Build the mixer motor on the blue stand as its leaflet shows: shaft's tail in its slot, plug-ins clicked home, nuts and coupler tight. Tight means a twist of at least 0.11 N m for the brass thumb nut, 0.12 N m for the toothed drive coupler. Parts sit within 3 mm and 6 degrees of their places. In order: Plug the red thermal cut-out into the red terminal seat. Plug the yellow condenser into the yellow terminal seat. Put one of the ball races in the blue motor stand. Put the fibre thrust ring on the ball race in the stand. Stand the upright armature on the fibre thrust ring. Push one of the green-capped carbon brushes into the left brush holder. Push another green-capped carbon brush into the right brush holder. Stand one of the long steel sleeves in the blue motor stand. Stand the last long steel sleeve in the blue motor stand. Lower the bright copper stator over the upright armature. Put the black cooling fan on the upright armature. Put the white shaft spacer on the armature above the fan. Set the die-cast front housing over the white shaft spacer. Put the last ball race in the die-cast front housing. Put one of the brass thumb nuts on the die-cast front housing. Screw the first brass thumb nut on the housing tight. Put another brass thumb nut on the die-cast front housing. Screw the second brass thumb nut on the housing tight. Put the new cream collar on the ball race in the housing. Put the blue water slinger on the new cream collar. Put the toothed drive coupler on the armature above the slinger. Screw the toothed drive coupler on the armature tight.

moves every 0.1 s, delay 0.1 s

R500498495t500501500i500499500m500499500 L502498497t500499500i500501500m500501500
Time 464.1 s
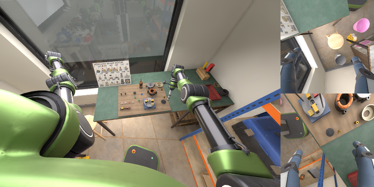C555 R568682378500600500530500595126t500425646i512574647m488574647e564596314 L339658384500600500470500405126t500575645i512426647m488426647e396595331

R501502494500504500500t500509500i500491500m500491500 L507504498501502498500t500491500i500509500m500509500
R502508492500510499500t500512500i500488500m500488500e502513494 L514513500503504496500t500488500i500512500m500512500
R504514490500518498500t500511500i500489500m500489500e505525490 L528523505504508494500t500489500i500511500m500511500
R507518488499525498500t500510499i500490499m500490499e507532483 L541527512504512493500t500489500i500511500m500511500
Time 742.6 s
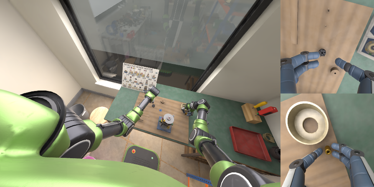C555 R616728346509599495583490446022t500480646i512519647m488519646e581642270 L529710377500600497518503598035t500527630i512474631m488474631e472648292

hold
hold
Rt500506500i500495500m500496500
hold
Rt500506500i500495500m500496500
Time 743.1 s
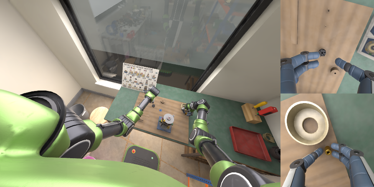C555 R616728346509599495583490446018t500483646i512517647m488518646e581642270 L529710377500600497518503598035t500527630i512474631m488474631e472648292

Rt500506500i500495500m500495500
Rt500506500i500495500
Rt500506500i500495500m500495500
Rt500502499i500499500m500499500
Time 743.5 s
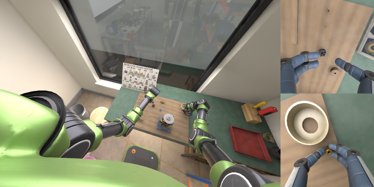C555 R616728346509599495583490446007t500488646i512512647m488514647e581642270 L529710377500600497518503598035t500527630i512474631m488474631e472648292

Rt500507496i500495497m500495498
Rt500513493i500490495m500490496
Rt500516491i500487494m500487494
Rt500514493i500489496
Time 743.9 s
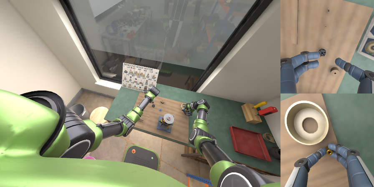C555 R616728346509599495583490446003t500491645i512510646m488513647e581642270 L529710377500600497518503598035t500527630i512474631m488474631e472648292

Rm500486494
Ri500492497
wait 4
R498498499
hold
hold
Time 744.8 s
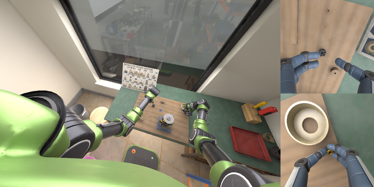C555 R616728346509599495583490446002t500492644i512508645m488513646e581642270 L529710377500600497518503598035t500527630i512474631m488474631e472648292

hold
R499495499
R499490499
R496479498499499500500
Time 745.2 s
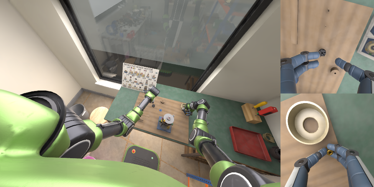C555 R616727346509599495583490446002t500492644i512508645m488513646e581642270 L529710377500600497518503598035t500527630i512474631m488474631e472648292

R492469496499498500500
R484458493500497500500t500512495m500485493
R476451489500496500500
R468450485500495500500
